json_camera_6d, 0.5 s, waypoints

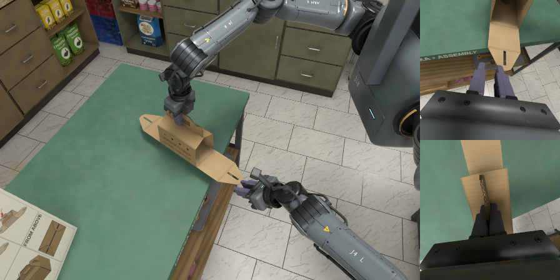R -102 -68 1026, -8 57 82, 64 -60 48, 8. L 99 149 933, -55 0 83, 68 -58 45, 22. Base. Camera 919, -2 -64 -77
{"right": {"position": [-0.102, -0.068, 1.026], "rotation": [-0.765, -0.561, 0.317, 0.639, -0.598, 0.484], "gripper": 0.008}, "left": {"position": [0.099, 0.149, 0.933], "rotation": [-0.487, -0.813, -0.318, 0.677, -0.582, 0.450], "gripper": 0.022}, "base": [0.000, 0.000, 0.000]}

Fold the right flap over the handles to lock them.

{"right": {"position": [-0.100, -0.070, 1.027], "rotation": [-0.626, -0.670, 0.399, 0.777, -0.492, 0.392], "gripper": 0.000}, "left": {"position": [0.099, 0.201, 0.988], "rotation": [-0.379, -0.861, -0.339, 0.771, -0.497, 0.398], "gripper": 0.022}, "base": [0.000, 0.000, 0.000]}
